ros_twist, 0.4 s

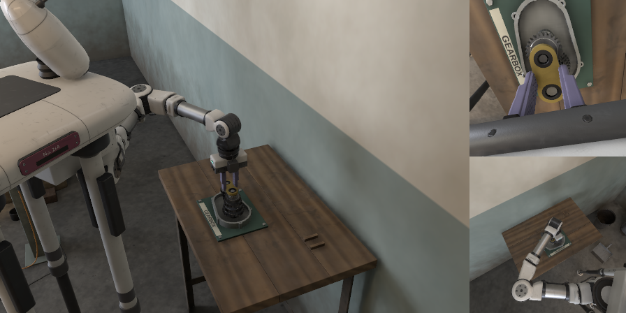R 560 -229 127, -1 1 -100, 81 -59 -1, 29. Base. Camera -413 -872 976, 71 45 -53, 52 -85 -3

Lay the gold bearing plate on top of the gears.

twist: {linear: {x: 0.000, y: 0.000, z: -0.017}, angular: {x: 0.00, y: 0.00, z: 0.00}}
gripper: {position: 0.001}
cmd_vel: {linear: {x: 0.000, y: 0.000}, angular: {z: 0.000}}
